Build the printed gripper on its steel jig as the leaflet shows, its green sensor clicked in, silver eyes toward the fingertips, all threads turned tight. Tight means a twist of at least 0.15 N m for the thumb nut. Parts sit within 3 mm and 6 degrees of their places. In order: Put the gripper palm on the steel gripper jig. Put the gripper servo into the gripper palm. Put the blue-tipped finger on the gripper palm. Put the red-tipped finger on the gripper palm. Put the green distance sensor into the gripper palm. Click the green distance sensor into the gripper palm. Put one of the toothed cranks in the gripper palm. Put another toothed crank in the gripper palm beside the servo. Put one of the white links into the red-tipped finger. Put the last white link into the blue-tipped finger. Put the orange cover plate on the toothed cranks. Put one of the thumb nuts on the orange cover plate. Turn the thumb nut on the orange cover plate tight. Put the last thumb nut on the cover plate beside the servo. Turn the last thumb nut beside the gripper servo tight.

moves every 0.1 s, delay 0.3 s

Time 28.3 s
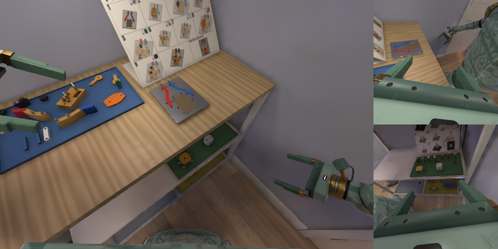C555 R588637298436553556565499576110e628572204 L445549299587548509509502400110e365551236

L497506509522514503500e503507511
L498506509525516504500e503506512
L499507510527519505500e503505515
L500508511529521505500e504504517
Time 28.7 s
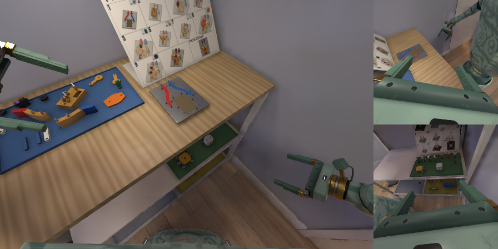C555 R588638298436553556565499576110e628572204 L444551302587549508492529405110e366554239

L500508512530523506500e505504520
L501508513532524506500e505501521
L501509516533525507500e506500522
L500510519533526508500e507499525
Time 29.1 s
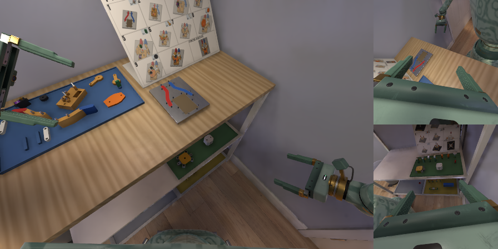C555 R588638298436553556565499576110e628572204 L443555307585552503465562430110e367556245

L500510523532526510500e509498529
L500511527531526512500e511496532
L500510528530527515500e513492533
L500509528529529517500e514487533
